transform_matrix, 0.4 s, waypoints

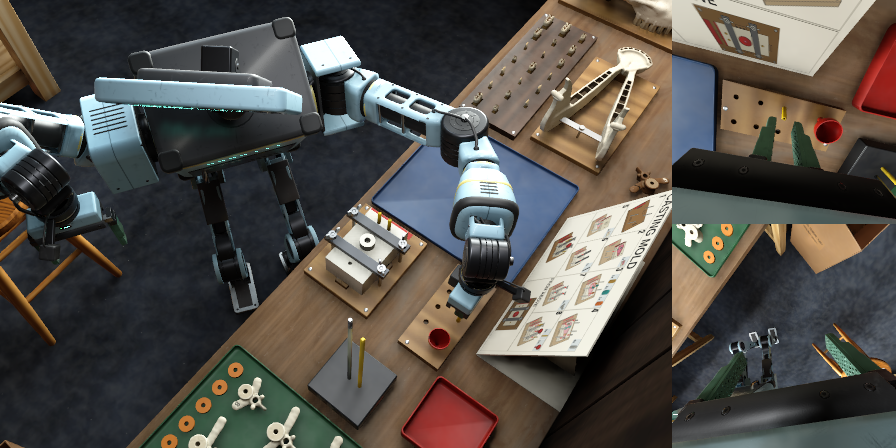R 380 -322 280, 0 0 -100, 0 -100 0, 110. L 645 330 94, -1 0 -100, 55 -83 -1, 22. Base. Camera 1016 -54 1201, -50 16 -85, 32 95 -1
right matrix: 1.000 0.000 0.001 0.380 0.000 -1.000 -0.001 -0.322 0.001 0.001 -1.000 0.280; gripper: 0.110
left matrix: 0.834 0.552 -0.007 0.645 0.552 -0.834 0.002 0.330 -0.005 -0.006 -1.000 0.094; gripper: 0.022
base: 0.000 0.000 0.000

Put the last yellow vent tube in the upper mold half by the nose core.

right matrix: 1.000 0.000 0.001 0.380 0.000 -1.000 0.000 -0.322 0.001 0.000 -1.000 0.280
left matrix: 0.829 0.559 -0.005 0.643 0.559 -0.829 0.003 0.329 -0.003 -0.006 -1.000 0.049
